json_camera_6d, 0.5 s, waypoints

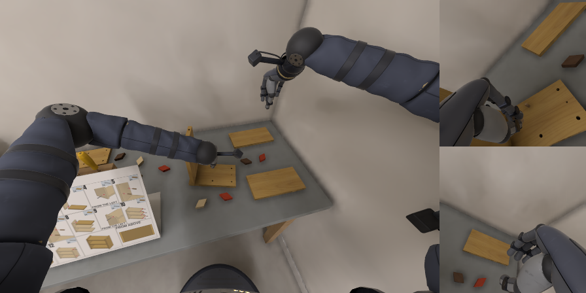R 165 -160 557, 0 68 73, -3 -73 68, 31, tips 15 23 124, 21 70 126, 4 70 125, -13 70 121, -28 72 110. L -29 76 675, 0 68 73, 0 73 -68, 0, tips 15 -38 124, 23 -49 125, 6 -54 125, -10 -41 63, -21 -39 57. Base. Head 0 47. Camera 670, 0 -68 -73
{"right": {"position": [0.165, -0.160, 0.557], "rotation": [-0.999, 0.021, -0.026, -0.033, -0.734, 0.678], "gripper": 0.031, "thumb": [0.015, 0.023, 0.124], "index": [0.021, 0.070, 0.126], "middle": [0.004, 0.070, 0.125], "ring": [-0.013, 0.070, 0.121], "little": [-0.028, 0.072, 0.110]}, "left": {"position": [-0.029, 0.076, 0.675], "rotation": [1.000, -0.001, 0.004, 0.003, 0.730, -0.684], "gripper": 0.000, "thumb": [0.015, -0.038, 0.124], "index": [0.023, -0.049, 0.125], "middle": [0.006, -0.054, 0.125], "ring": [-0.010, -0.041, 0.063], "little": [-0.021, -0.039, 0.057]}, "base": [0.000, 0.000, 0.000], "head": [0.000, 0.821]}

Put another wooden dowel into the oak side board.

{"right": {"position": [0.164, -0.161, 0.556], "rotation": [-0.999, 0.021, -0.026, -0.034, -0.734, 0.678], "gripper": 0.032, "thumb": [0.016, 0.023, 0.124], "index": [0.021, 0.070, 0.126], "middle": [0.004, 0.069, 0.125], "ring": [-0.013, 0.070, 0.121], "little": [-0.028, 0.072, 0.110]}, "left": {"position": [-0.033, 0.139, 0.714], "rotation": [0.997, -0.056, 0.054, 0.078, 0.729, -0.680], "gripper": 0.000, "thumb": [0.016, -0.042, 0.123], "index": [0.024, -0.052, 0.125], "middle": [0.006, -0.053, 0.125], "ring": [-0.010, -0.040, 0.064], "little": [-0.021, -0.039, 0.058]}, "base": [0.000, 0.000, 0.000], "head": [-0.001, 0.821]}
